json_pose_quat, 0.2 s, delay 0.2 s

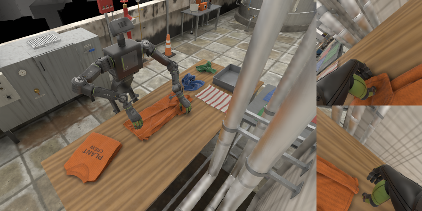R 522 -297 153, 0 -1 -100, 100 0 0, 40, tips 15 20 124, 21 74 126, 4 74 125, -13 75 122, -28 77 109. L 603 141 18, 0 -1 -100, -100 -5 0, 34, tips 15 -22 125, 21 -71 126, 4 -71 126, -13 -72 122, -28 -74 109. Base. Camera 1244 -748 1113, -54 49 -68, 70 71 -4
{"right": {"position": [0.522, -0.297, 0.153], "rotation": [0.004, 0.707, 0.707, -0.003], "gripper": 0.040, "thumb": [0.015, 0.020, 0.124], "index": [0.021, 0.074, 0.126], "middle": [0.004, 0.074, 0.125], "ring": [-0.013, 0.075, 0.122], "little": [-0.028, 0.077, 0.109]}, "left": {"position": [0.603, 0.141, 0.018], "rotation": [0.003, 0.725, -0.688, 0.000], "gripper": 0.034, "thumb": [0.015, -0.022, 0.125], "index": [0.021, -0.071, 0.126], "middle": [0.004, -0.071, 0.126], "ring": [-0.013, -0.072, 0.122], "little": [-0.028, -0.074, 0.109]}, "base": [0.000, 0.000, 0.000]}

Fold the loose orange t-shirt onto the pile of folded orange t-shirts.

{"right": {"position": [0.523, -0.296, 0.153], "index": [0.021, 0.074, 0.125], "middle": [0.004, 0.075, 0.125]}, "left": {"position": [0.603, 0.141, 0.017], "gripper": 0.019, "thumb": [0.016, -0.034, 0.122], "index": [0.021, -0.064, 0.124], "middle": [0.004, -0.067, 0.124], "ring": [-0.013, -0.064, 0.122], "little": [-0.028, -0.066, 0.109]}}
